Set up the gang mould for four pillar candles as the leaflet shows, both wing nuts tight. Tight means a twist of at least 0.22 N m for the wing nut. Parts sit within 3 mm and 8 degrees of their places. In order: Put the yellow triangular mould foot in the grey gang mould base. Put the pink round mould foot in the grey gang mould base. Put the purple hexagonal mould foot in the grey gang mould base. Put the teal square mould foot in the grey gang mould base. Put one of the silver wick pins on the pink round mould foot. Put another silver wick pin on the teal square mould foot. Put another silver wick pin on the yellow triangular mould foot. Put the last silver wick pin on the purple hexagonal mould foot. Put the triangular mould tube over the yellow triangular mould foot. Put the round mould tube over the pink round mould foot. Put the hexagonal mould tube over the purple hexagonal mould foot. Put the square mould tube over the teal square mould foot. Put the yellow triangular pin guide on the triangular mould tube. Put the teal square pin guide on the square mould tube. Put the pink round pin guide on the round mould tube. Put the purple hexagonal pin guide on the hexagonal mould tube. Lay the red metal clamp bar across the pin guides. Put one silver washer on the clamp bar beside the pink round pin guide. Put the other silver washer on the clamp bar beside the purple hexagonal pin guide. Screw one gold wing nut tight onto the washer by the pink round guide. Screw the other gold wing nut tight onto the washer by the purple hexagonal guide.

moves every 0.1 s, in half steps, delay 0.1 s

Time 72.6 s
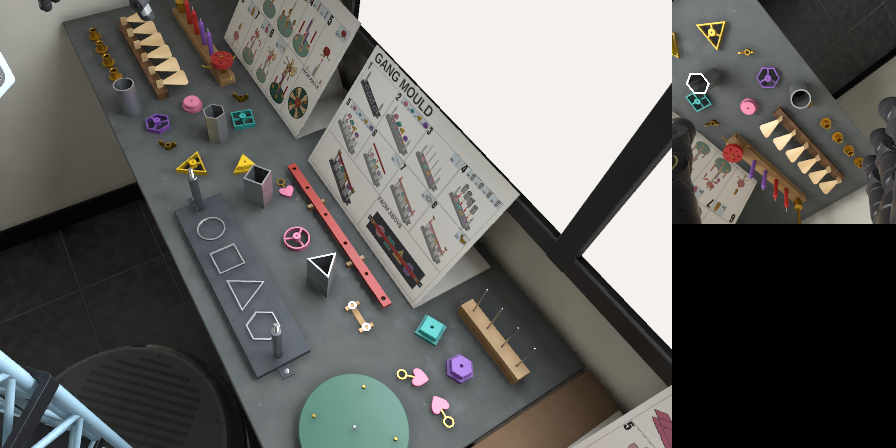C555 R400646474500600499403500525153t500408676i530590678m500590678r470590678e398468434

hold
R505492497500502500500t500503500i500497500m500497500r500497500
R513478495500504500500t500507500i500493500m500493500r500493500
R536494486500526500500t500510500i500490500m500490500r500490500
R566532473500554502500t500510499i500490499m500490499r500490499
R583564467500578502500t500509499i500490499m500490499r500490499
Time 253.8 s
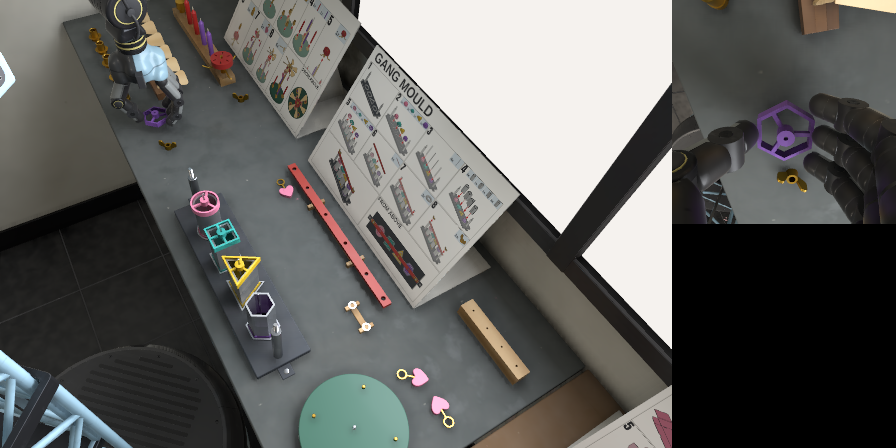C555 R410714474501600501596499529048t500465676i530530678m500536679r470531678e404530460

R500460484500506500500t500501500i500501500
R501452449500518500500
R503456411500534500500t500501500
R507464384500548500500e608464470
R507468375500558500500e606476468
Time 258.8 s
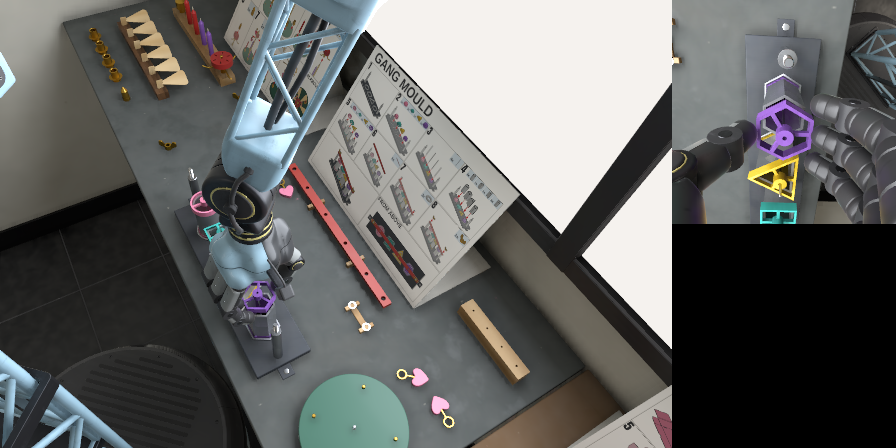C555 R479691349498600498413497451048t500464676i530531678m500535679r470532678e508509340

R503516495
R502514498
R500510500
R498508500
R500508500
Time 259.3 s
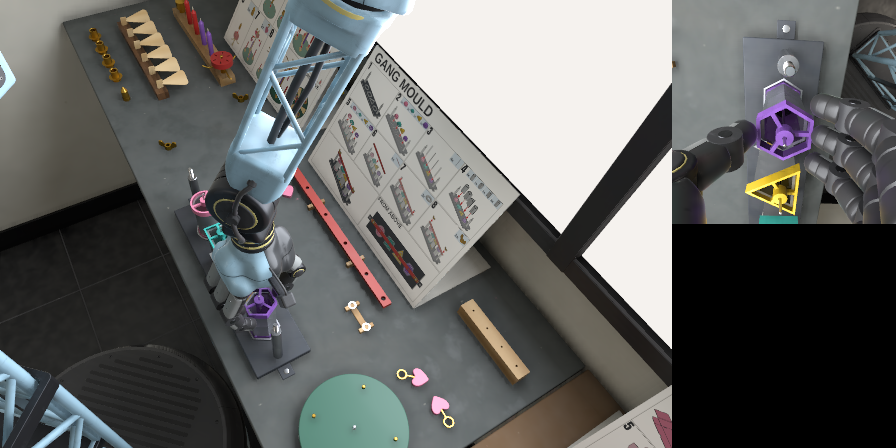C555 R479695348498600498413498451048t500464676i530531678m500535679r470532678e510514339

R500508500
R500506500
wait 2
R500502500t500501499m500498499
Rt500501500m500499500
R500502500t500499500m500501500
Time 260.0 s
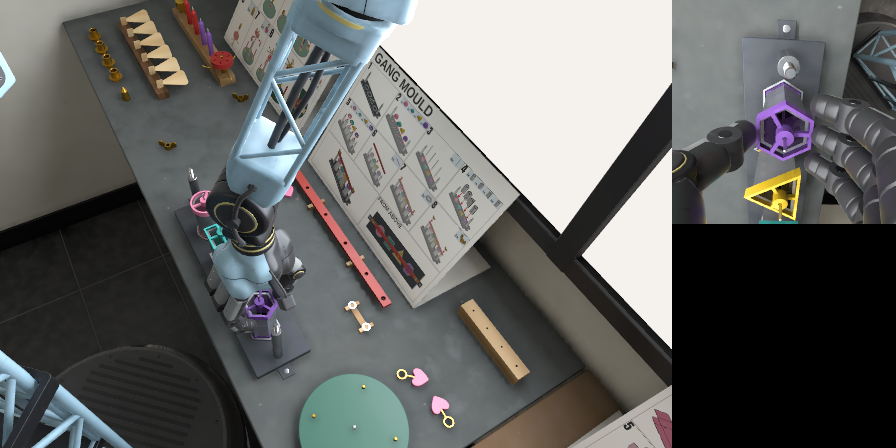C555 R479696348498600498413498451048t500464676i530531678m500535678r470532678e510515338

Ri500501500r500501500
Rt500499500i500502500m500501500r500502500
Rt500498500m500501500
Rt500496500i500504500m500503500r500504500
Rt500493500i500508500m500506500r500507500
Ri500508500r500507500
Rt500496500m500503500
Rt500499500
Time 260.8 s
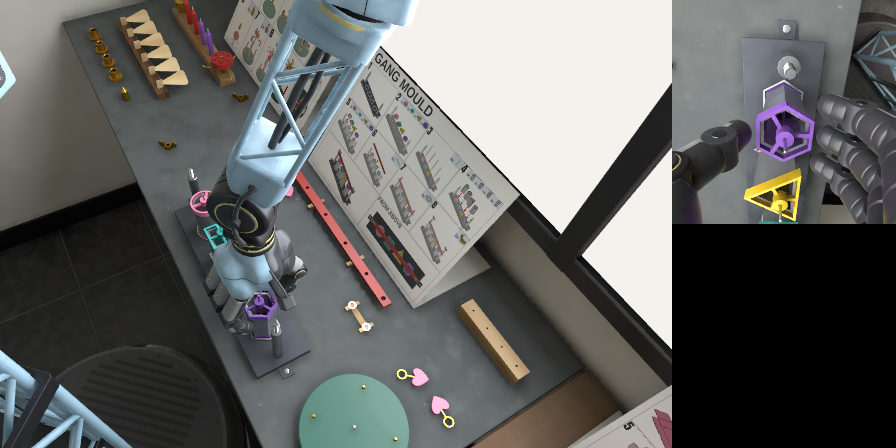C555 R479696348498600498413498451060t500458676i530538678m500541679r470539678e510516339

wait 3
Rm500499500
R500496500
R500492500
R500480500
R498470500e491466506
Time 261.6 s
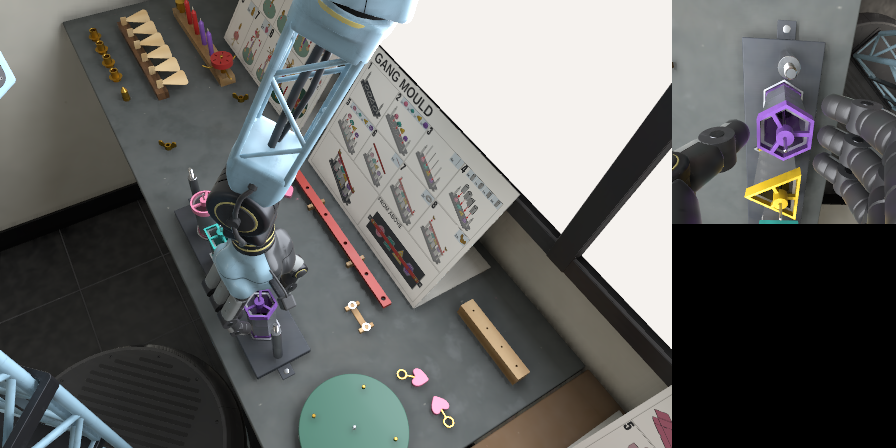C555 R479696348498600498413498451061t500457676i530541678m500541679r470541678e510515339

R498458500e486456509
R498458500e485454505
R502472500e490468502
R500490500e496488501
Re500498500
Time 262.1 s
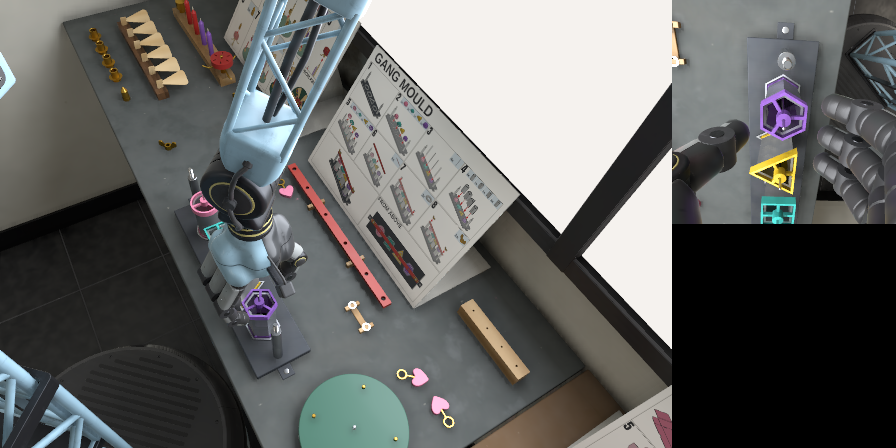C555 R479687348498600498413498451061t500457676i530541678m500541679r470541678e507505340

hold
R500498502500498500500t500502500i500498500m500497500r500499501
R507488511500490500500t500506500i500495500m500494500r500495501
R516480525500480500500t500509500i500491500m500491500r500491500
R526486543500456502500t500511500i500489500m500489500r500489500
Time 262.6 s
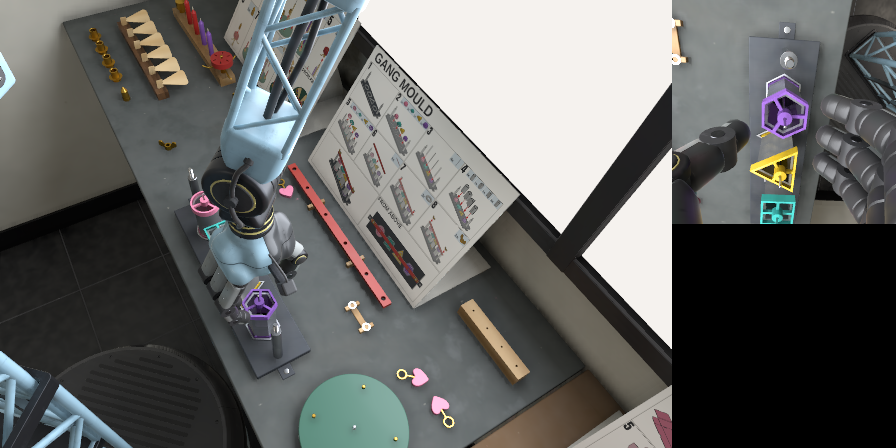C555 R480686349498600498415498448058t500458676i530539678m500539679r470540679e507504341

R535500556498432502500t500512500i500488500m500488500r500489500
R535508558496418501500t500506500i500495500m500494500r500494500
R535508556496414501500t500506500i500495500m500495500r500494500
R530508551498414500500t500503499i500498499m500497499r500498499
R527508545498414500500t500506498i500496499m500496499r500496499
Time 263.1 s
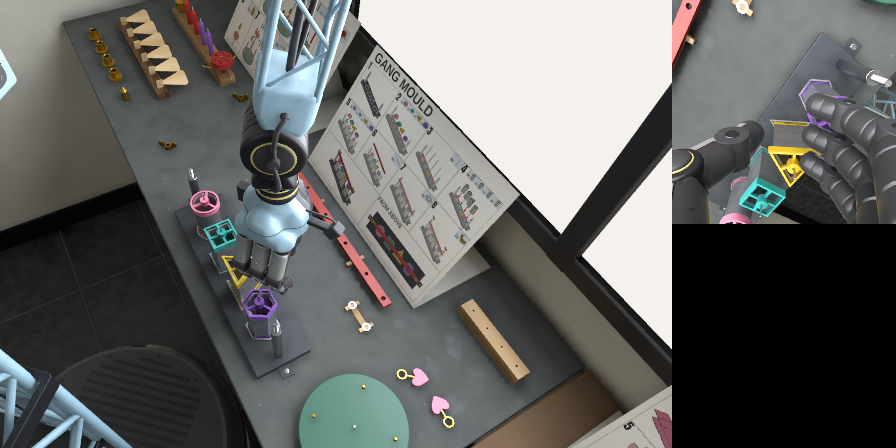C555 R488685362498600496459496409032t500471676i530527678m500526679r470527679e502501367

R526510543498414498500t500502500i500498500m500499500r500498500e473510588
R526510543496414499500t500503500i500499500m500498500r500498500e471512582
R524510544496414499500t500499500m500501500r500500501e472512574
R525508539498416498500t500500501e473512563
R525508539498416498500t500499500m500501500e474512557
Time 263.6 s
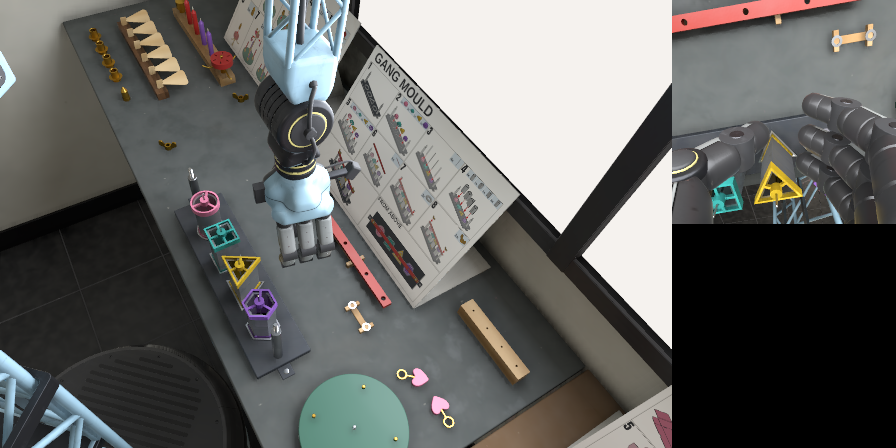C555 R495688374502600494537494407025t500475676i530524678m500523678r470523678e495503387

R524510542498414498500r500500499e476512550
R524510544500414498500e478514548
R526510541499414496500e479514546
R528512543499416496500e482518539
R527514545499416496500e483520535
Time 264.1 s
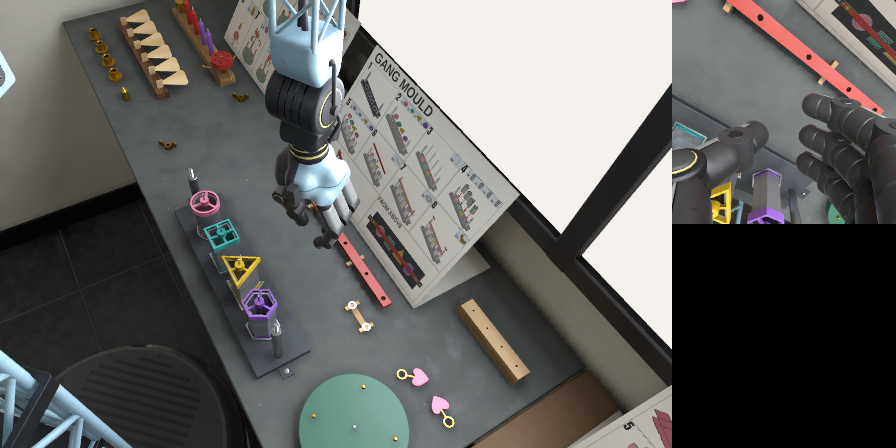C555 R502691385507600497592492462027t500474676i530524678m500524678r470524678e489507400

R529518547500414498500e488524529
R531526548500416498500e494530526
R531540548502428498500e499542523
R526552543502442498500e504558520
R516554525500466498500
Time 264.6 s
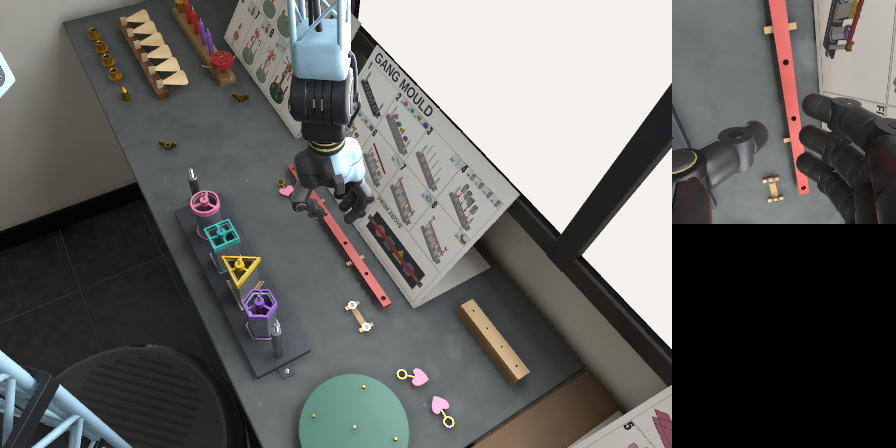C555 R510697397509600504593490536027t500474676i530524678m500524678r470524678e488514407

R506548509
R500530500
hold
hold
hold
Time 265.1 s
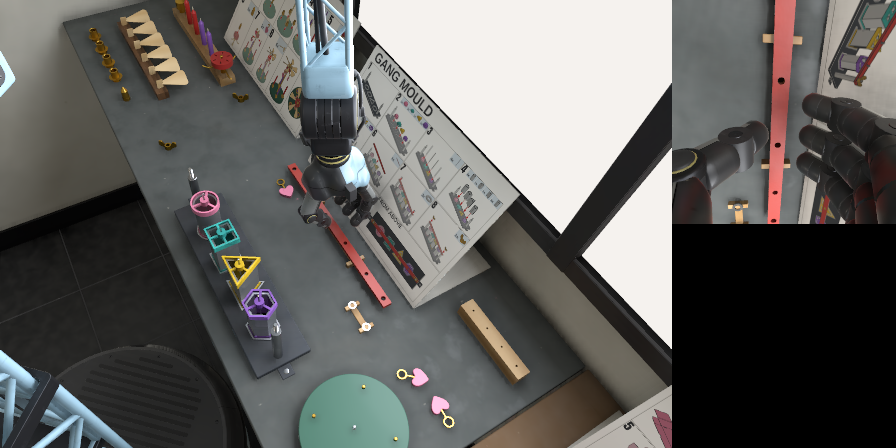C555 R513707401509599505586490549027t500474676i530524678m500524678r470524678e488524409

R498524498502500500500
R498546498502502500500
R500548498
R502534500
R500524498
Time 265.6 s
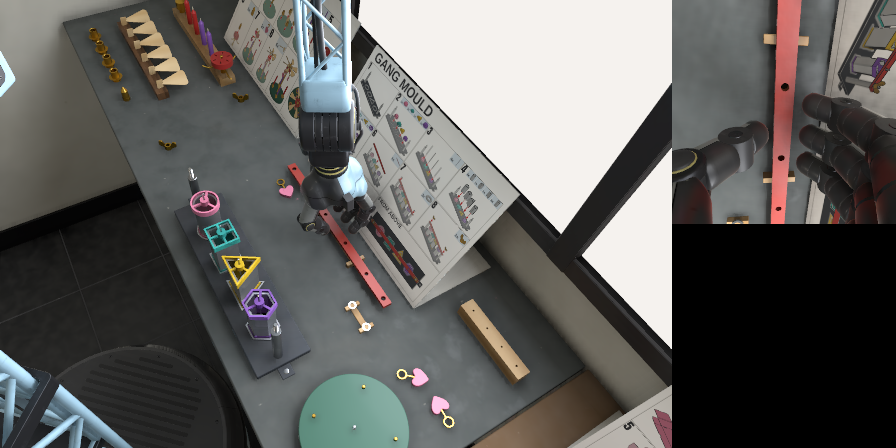C555 R512715400509599505587489548027t500474676i530524678m500524678r470524678e489533411

R500516500
R498510502
R498508500
hold
hold
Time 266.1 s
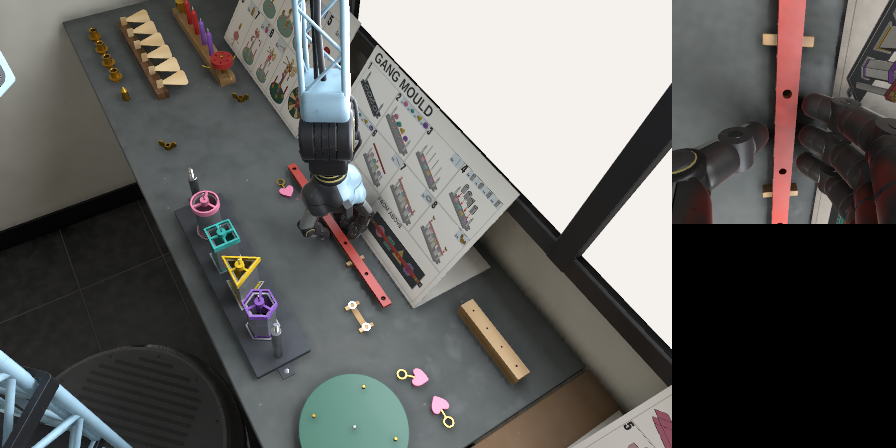C555 R512718400509599505587489548027t500474676i530524678m500524678r470524678e489536412

hold
Rt500503500i500498500m500497500r500497500
R500500502t500504500i500496500m500495500r500496500
R502500502t500504500m500495500
Rt500504500i500496500m500495500r500496500
Rt500504500i500496500m500495500r500496500
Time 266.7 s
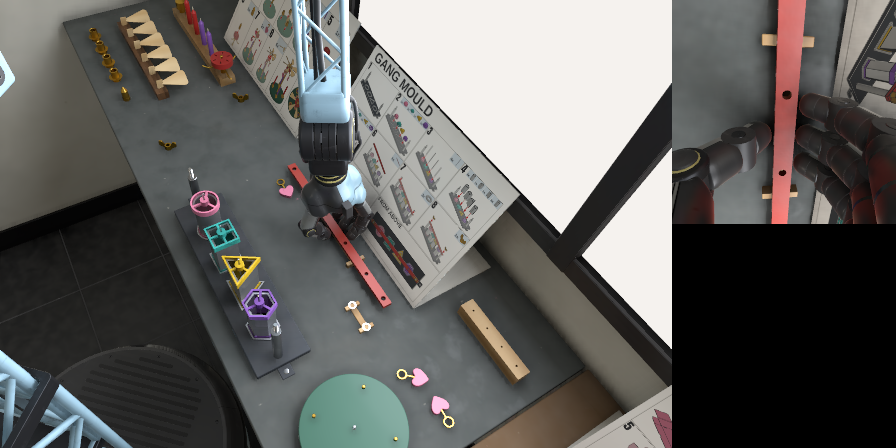C555 R512719400509599505587489548020t500477676i530521678m500520678r470521678e489536412

Rt500504500i500496500r500496500
Rt500499500i500500501m500499499r500500501
Rt500506497i500498499m500496498r500498499
Rt500513495i500495498m500493497r500494498
Rt500519492i500491496m500490496r500491496
R500496500i500492497
R500494500i500491497m500489497r500491497
R500488500
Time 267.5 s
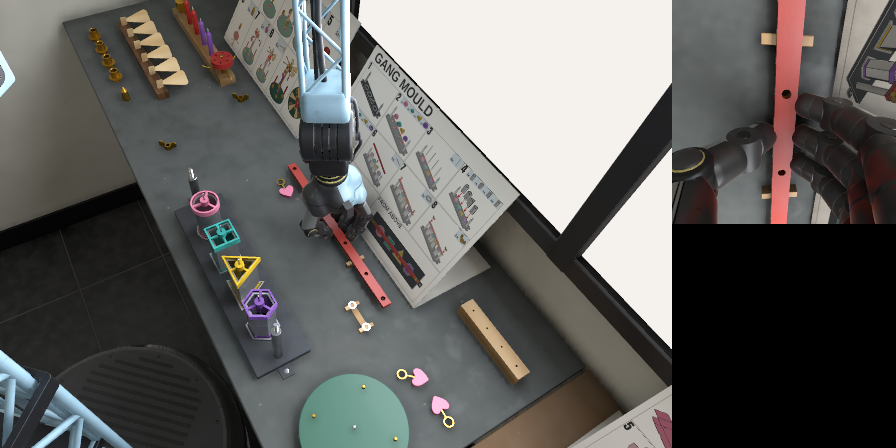C555 R512719400509599505587489548013t500481675i530517677m500517678r470517677e489536412

R498480498
R498476498i500492497m500489496
R500474500
R502480502
R500490500
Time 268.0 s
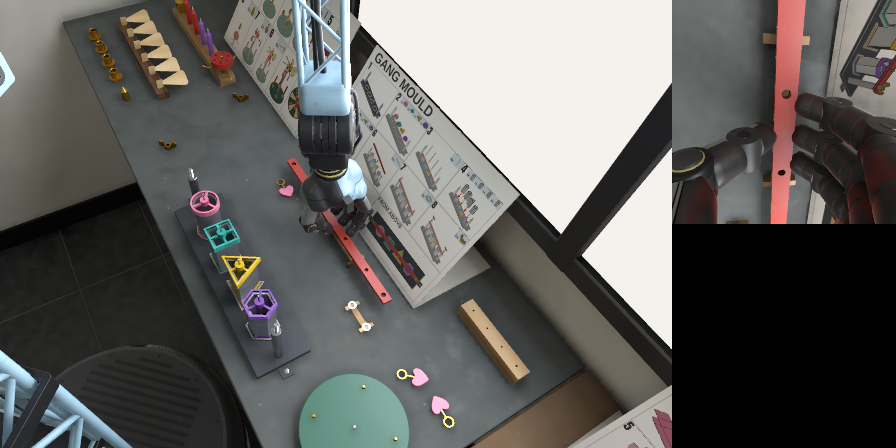C555 R513713401510599506587489548013t500481675i530517677m500517678r470517678e489530411

hold
hold
hold
R493474495
R481450490
R454434478500500502500e468440524
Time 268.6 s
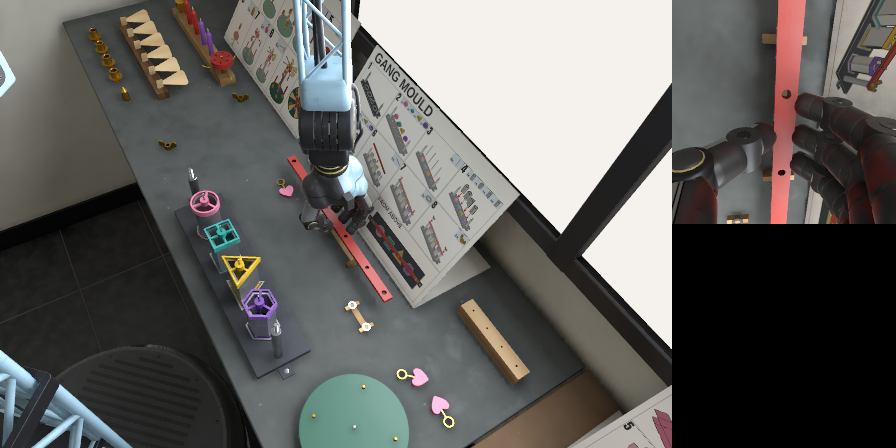C555 R512709400509599506587489548013t500481675i530517677m500517678r470517678e487525411

R424432462e455442537
R407430451498500502500e448446540
R401432444497500503500e449450536
R397436443497498505500e454454531
R397440445e457464528
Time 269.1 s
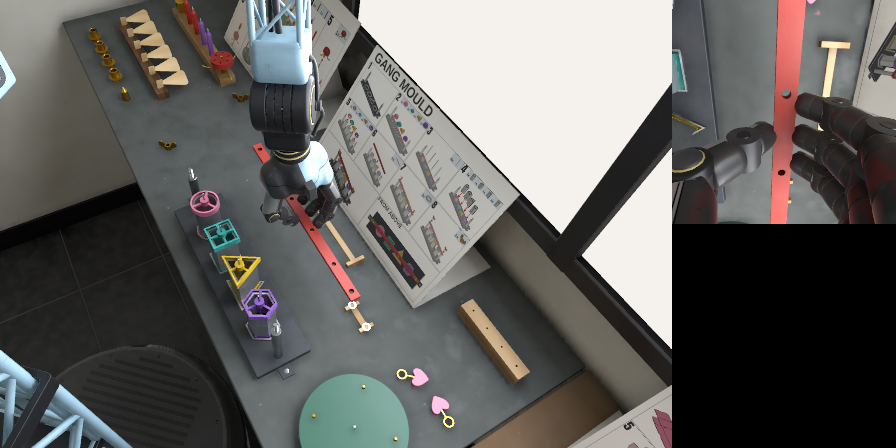C555 R490691388508600505587491548013t500481675i530517677m500517678r470517678e474512422

R407450449497500505500e463476525
R421462456
R444488470
R469508482
R488512492
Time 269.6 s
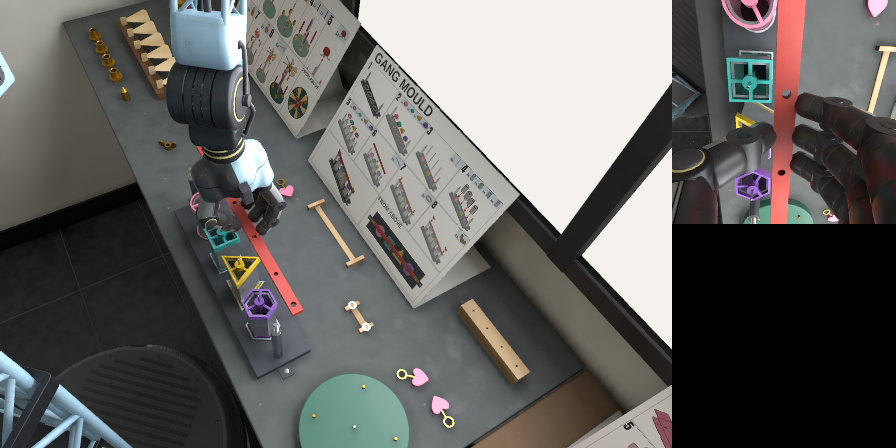C555 R471682378506600504587493549013t500481675i530517677m500517678r470517678e467509427

hold
R498500498
hold
R498500498
R488504490502500498500
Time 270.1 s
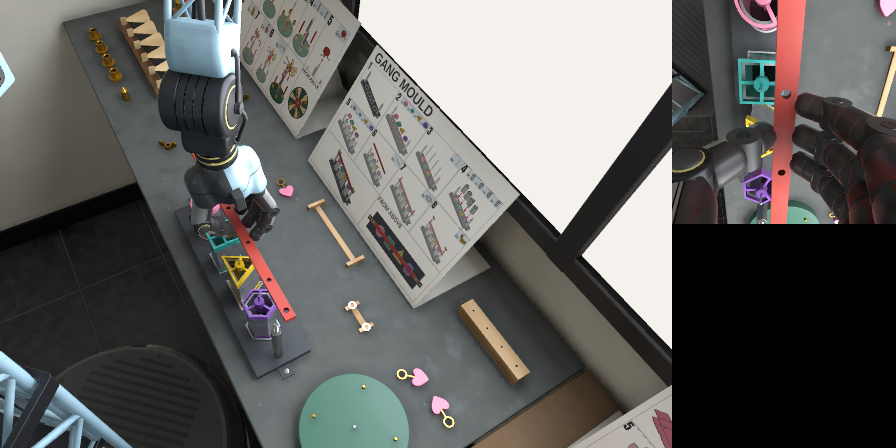C555 R469683377505600504587493549013t500481675i530517677m500517678r470517678e467512428

R478508482501500496500
R476508483503500493500
R483508487503500493500
R492508492
R497508497
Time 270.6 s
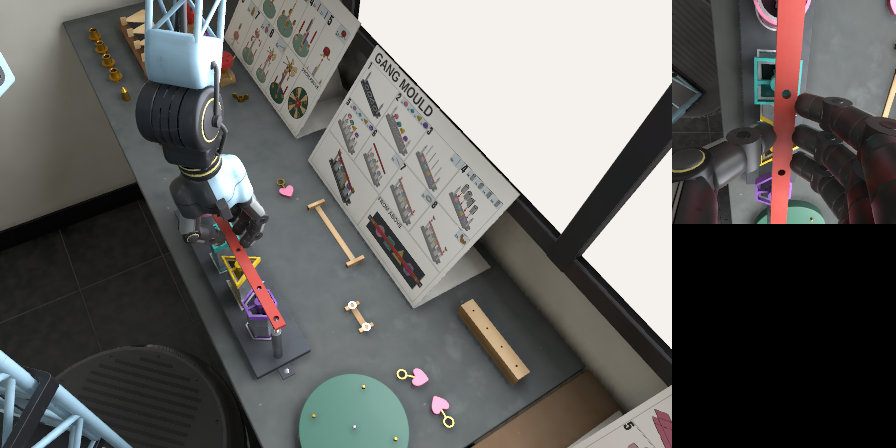C555 R465685374509599505587489549013t500481675i530517677m500517678r470517678e464519433

R500508500
R500508500
R498508500
R498508500
R500510500
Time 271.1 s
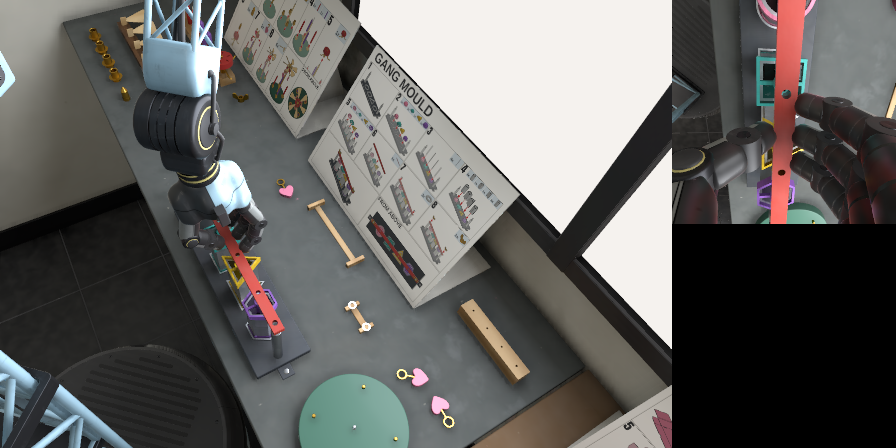C555 R465688373510599505587489549013t500481675i530517677m500517678r470517678e464523434

R500512500
R500514500
R500514500
R500514500
R500512498
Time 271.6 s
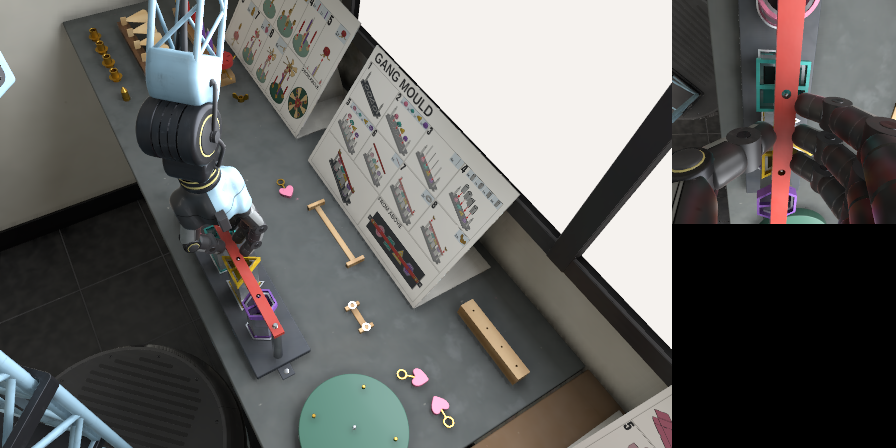C555 R465691373510599505587489549013t500481675i530517677m500517678r470517678e465527434

R500508498
hold
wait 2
R500500500t500509497i500496499m500494498r500496499
Rt500501500i500499500m500499500r500499500
Rt500499500i500501500m500501500r500501500
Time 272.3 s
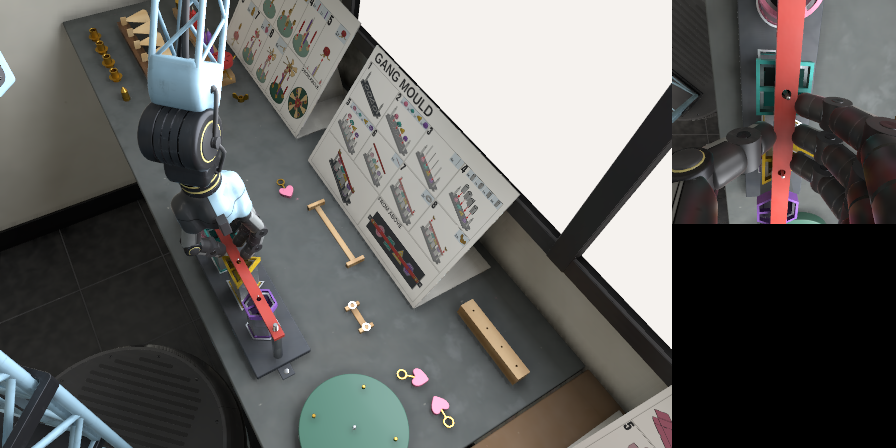C555 R465693373510599505587489549013t500481675i530517677m500517678r470517678e465529435

hold
R500496500t500500499i500501499m500501499r500501499
R500492500t500499500i500501500m500501500r500501500
R500480500t500496500i500504500m500504500r500504500e492482502
R503470497t500496499
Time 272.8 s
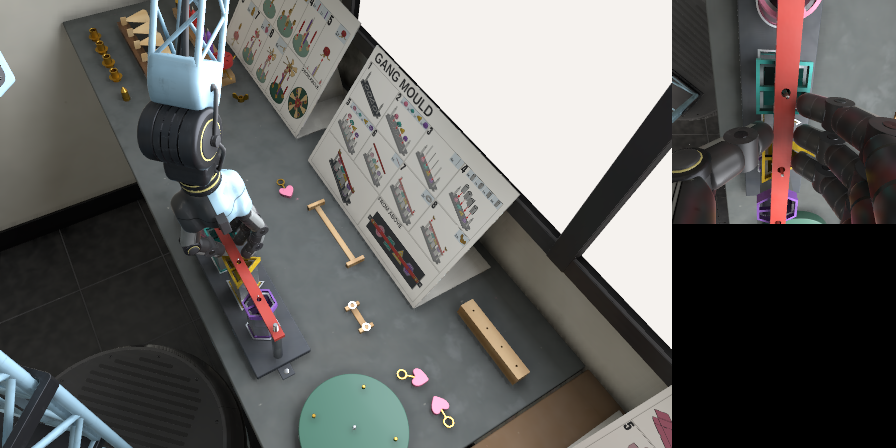C555 R465692373510599505587489549017t500478675i530519677m500519678r470519678e465528434

R524468488t500497500m500504500
R547474479r500502500
R556484477i500501500
R549492479
R528496488
